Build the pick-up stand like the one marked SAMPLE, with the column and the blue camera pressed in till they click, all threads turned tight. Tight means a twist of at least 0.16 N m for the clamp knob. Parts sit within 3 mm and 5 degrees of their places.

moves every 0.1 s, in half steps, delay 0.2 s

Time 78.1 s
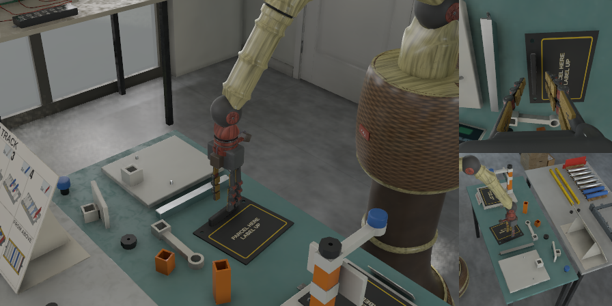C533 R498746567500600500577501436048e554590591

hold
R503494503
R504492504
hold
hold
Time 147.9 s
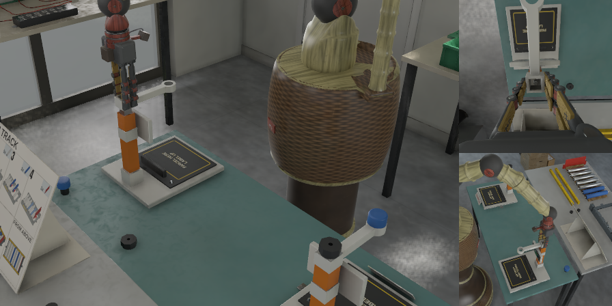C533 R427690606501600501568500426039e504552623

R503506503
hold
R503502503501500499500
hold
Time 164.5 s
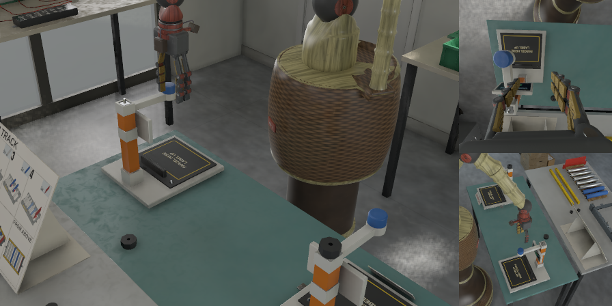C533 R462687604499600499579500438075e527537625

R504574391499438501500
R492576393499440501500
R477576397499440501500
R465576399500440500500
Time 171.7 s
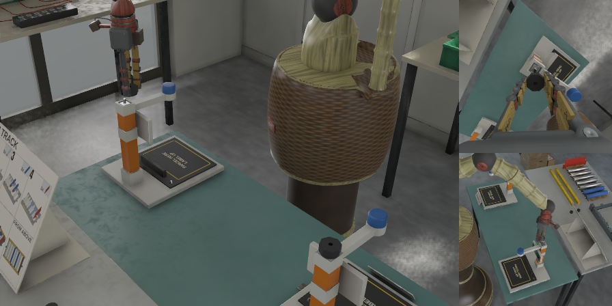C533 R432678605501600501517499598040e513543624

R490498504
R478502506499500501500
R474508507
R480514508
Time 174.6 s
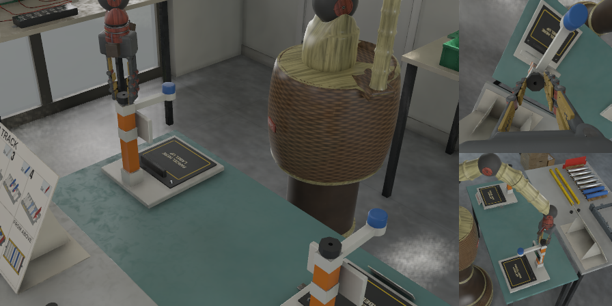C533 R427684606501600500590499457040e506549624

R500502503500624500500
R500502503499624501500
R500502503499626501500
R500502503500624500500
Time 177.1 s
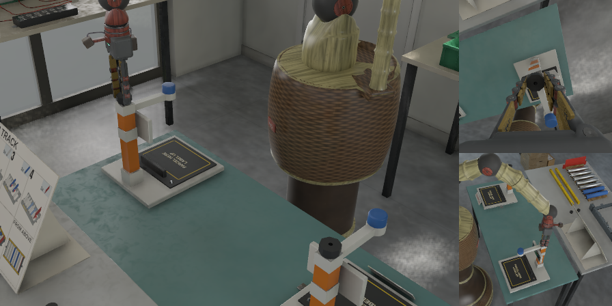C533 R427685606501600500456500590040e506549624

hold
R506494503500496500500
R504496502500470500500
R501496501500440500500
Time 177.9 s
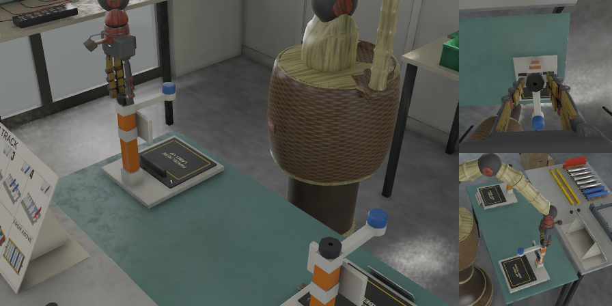C533 R427685606500600500421500561053e506549624

R501496501500380500500
R501496501500382500500
R501496501500382500500
R503496503500380500500
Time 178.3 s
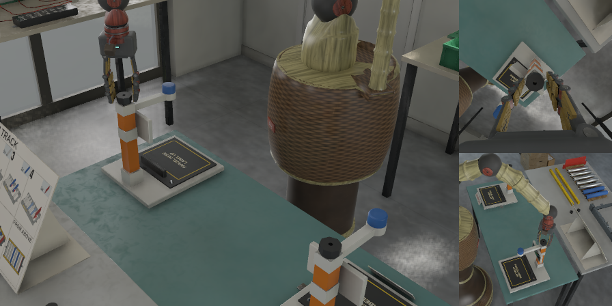C533 R427685606501600500401501483053e506549624

R503496503500380500500
R503496503500380500500
R501498501500380500500
R501498501499380501500
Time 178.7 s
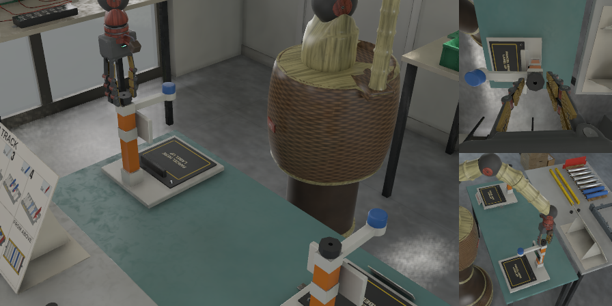C533 R427685606501600500445501416053e507549624

R501498501499382501500
R503496503500382500500
R503496503501380501500
R501496501500380500500
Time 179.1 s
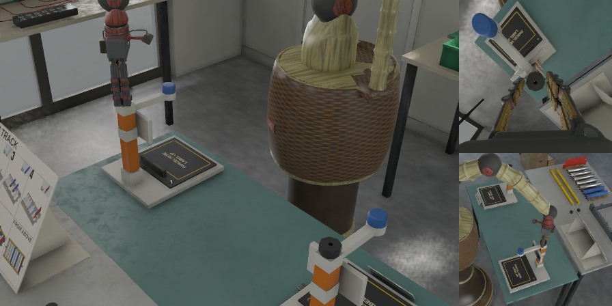C533 R427685606500600500524500403053e507549624

R501496501500380500500
R501496501500382500500
R503498503501382501500
R503496503500380500500
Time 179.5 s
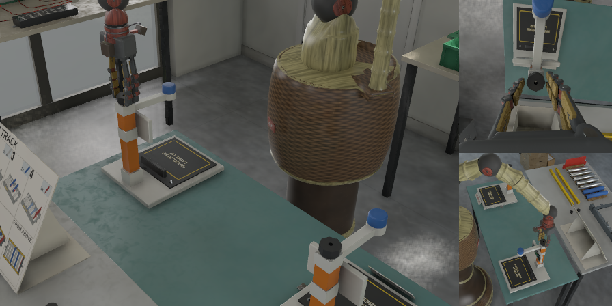C533 R427685606501600500588499453053e506549624

R503496503500380500500
R501496501500380500500
R501498501499382501500
R501496501499384501500
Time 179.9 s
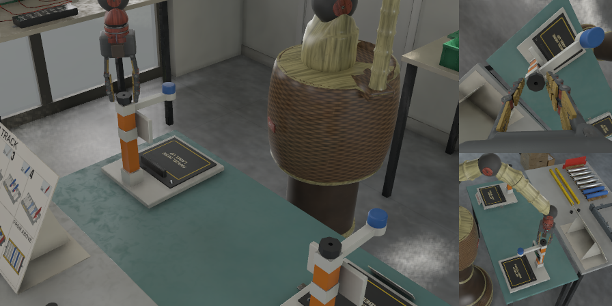C533 R427684606501600500595499532053e507549624

R503496503500396500500
R503496503501416501477
R501498501500450500500
hold
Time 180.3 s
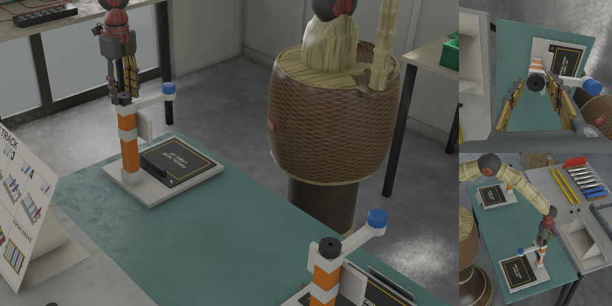C533 R427684606501600500546499589053e507548624

hold
hold
hold
hold
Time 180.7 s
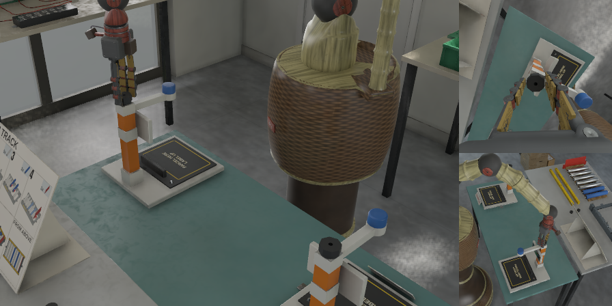C533 R427685606501600500533500594040e506549624

hold
R501496501500504500500
R501496501500530500500
R501496501500560500500
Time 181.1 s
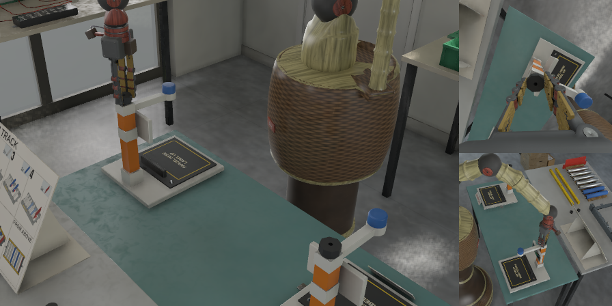C533 R427685606501600500533500594040e506549624

R503496500500590500500
R503496500500608500500
R501496501500618500500
R501496501500620500500
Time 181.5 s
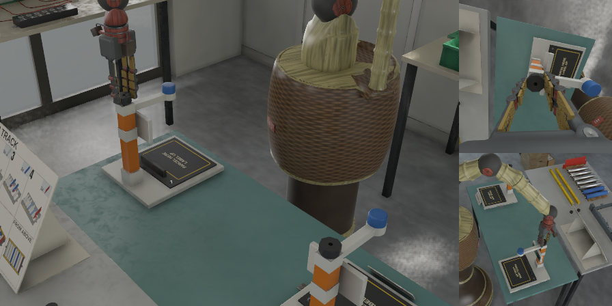C533 R427685606501600500571499570040e507549624

R500496500500620500500
R500496500500620500500
R500496500500620500500
R500496500500620500500
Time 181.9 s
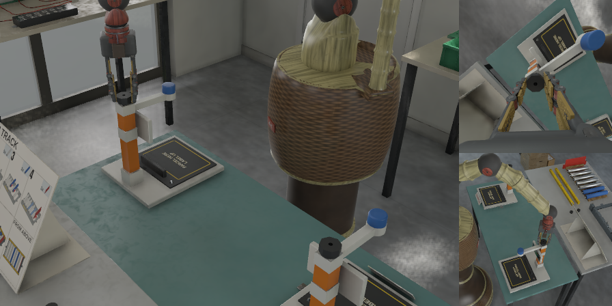C533 R427685606501600500600499495040e506549624

R500496500500620500500
R497496500500620500500
R497496500500618500500
R497496500499618501500
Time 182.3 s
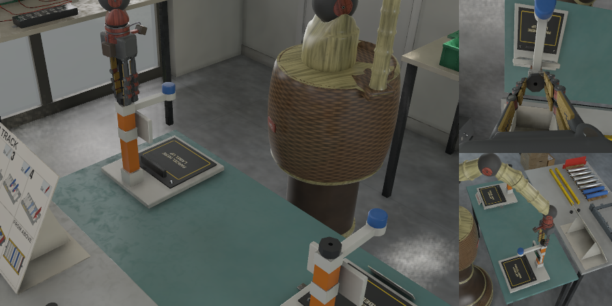C533 R428685606501600500564500423040e507549624

R497496503499620501500
R497496503499620501500
R497496503499620501500
R497496503499620501500
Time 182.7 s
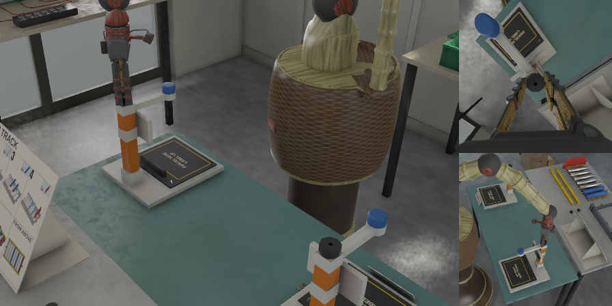C533 R428685606501600500487500401040e506549624

R497496503500620500500
R498496504500620500500
R498496504499620501500
R498496504500620500500
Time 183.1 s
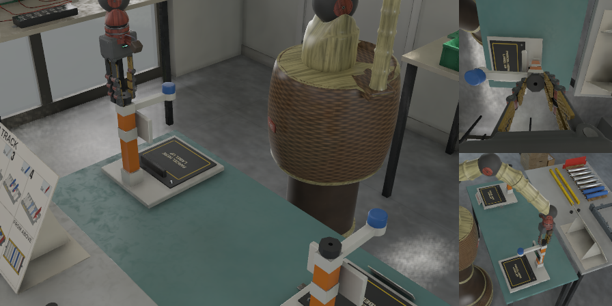C533 R427685605501600500418501442040e506549624

R500496506500620500500
R500496506500620500500
R500496506500620500500
R501496504500616500500
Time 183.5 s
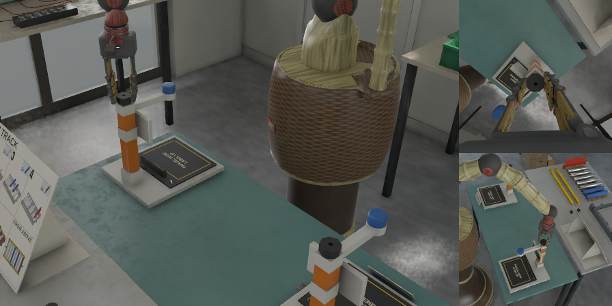C533 R427685605501600500402501521040e506549624

R501496504500602500500
R501496504500584500500
R501496504500550500500
R503496503500520500500
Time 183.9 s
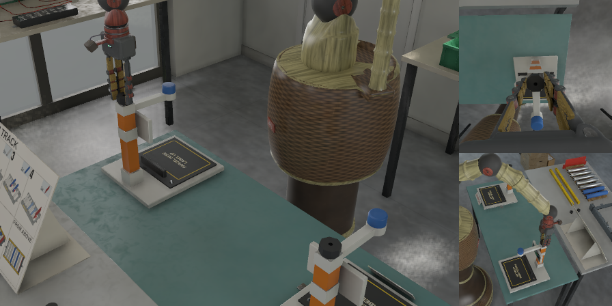C533 R427685606501600500443500582040e506549624

hold
hold
R503496503500500500513
hold
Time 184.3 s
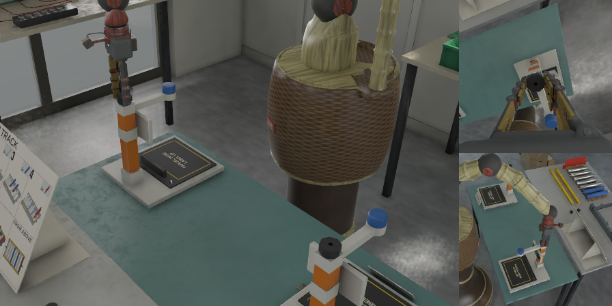C533 R427685606501600500456500590040e506549624

hold
hold
hold
hold
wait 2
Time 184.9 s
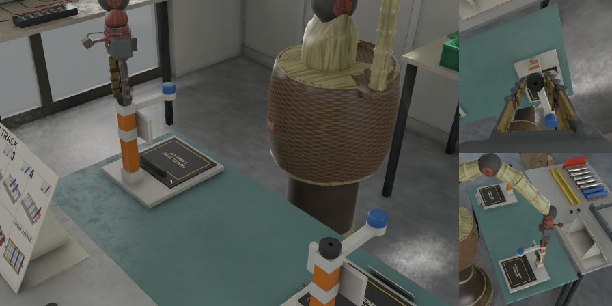C533 R427685606501600500456500590052e507549624

R501498501500496500500
R503498503500470500500
R503498503500440500500
R503496503500410500500
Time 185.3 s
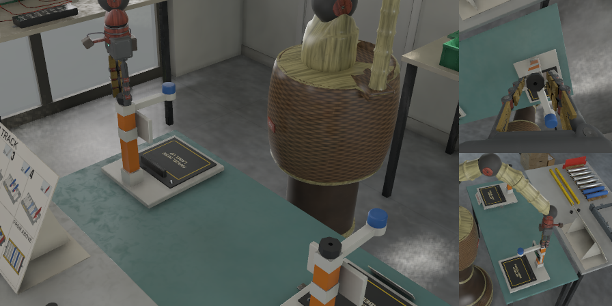C533 R427685606501600500454500589053e506549624

R501496501500392500500
R501496501499382501500
R501498501499380501500
R503496503500380500500
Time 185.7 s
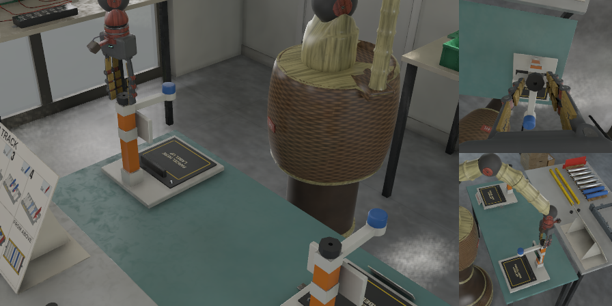C533 R427685606501600500410500544053e506549624

R503496503500382500500
R501496501500382500500
R501498501500380500500
R501498501501380501500
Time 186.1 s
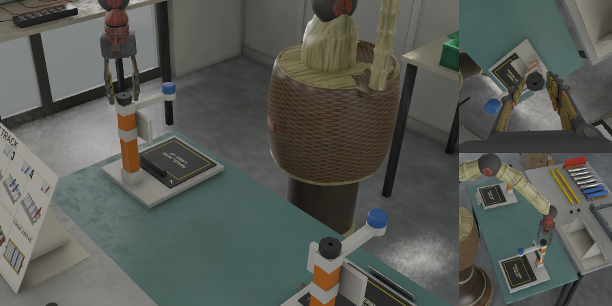C533 R427685606501600500407501464053e507549624

R503496503500380500500
R503496503500382500500
R501496504500382500500
R501498501500380500500
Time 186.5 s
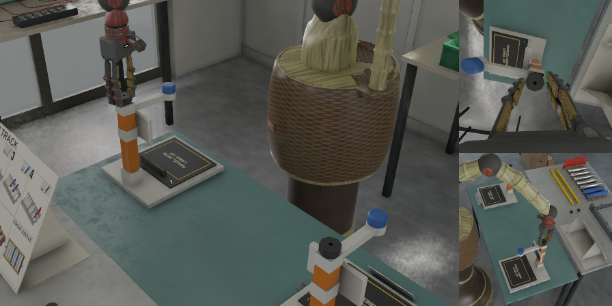C533 R427685606501600500464500407053e507549624

R501498501500380500500
R501496501500380500500
R503496503500380500500
R503496503500380500500
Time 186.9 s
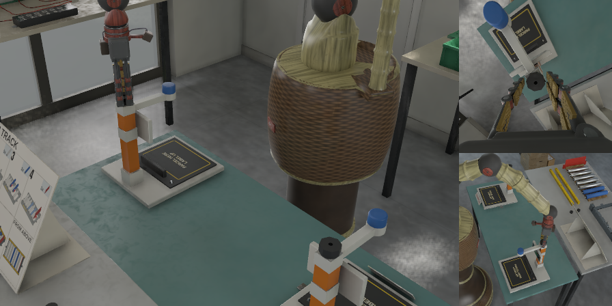C533 R427685606501600500544500410053e506549624

R501498501499382501500
R501498501499382501500
R501496501500380500500
R503496503501380501500
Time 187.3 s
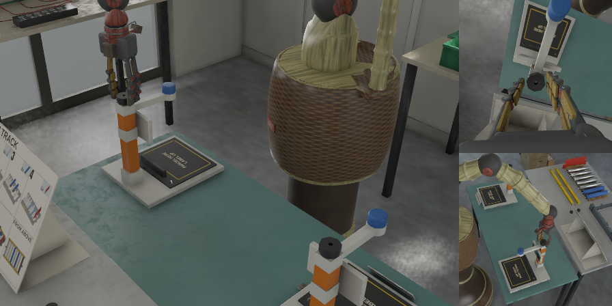C533 R427685606501600500596499471053e506549624

R501496501501380501500
R503498503500382500500
R501496501500384500500
R503498503500396500500
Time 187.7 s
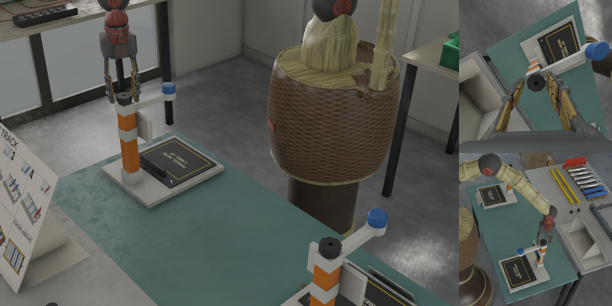C533 R427685606500600501586499551053e506549624

R501496501500416500477
R503496503500450500500
R501496501
hold
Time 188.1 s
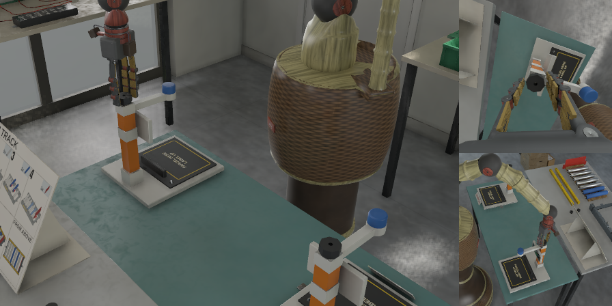C533 R427685606501600501536499593053e506549624

hold
hold
hold
hold
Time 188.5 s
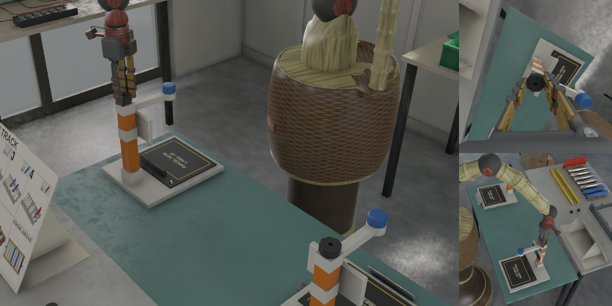C533 R427685606501600501533499594040e506549624

R501496501500504500500
R501496501499530501500
R501496501499560501500
R501498501500590500500
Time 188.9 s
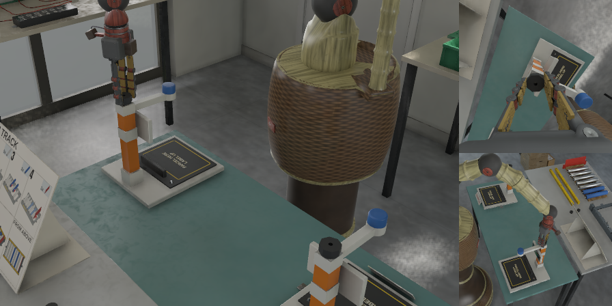C533 R427685606501600501535499594040e507549624

R501498501500608500500
R501498501499618501500
R501498501499620501500
R501498501499620501500
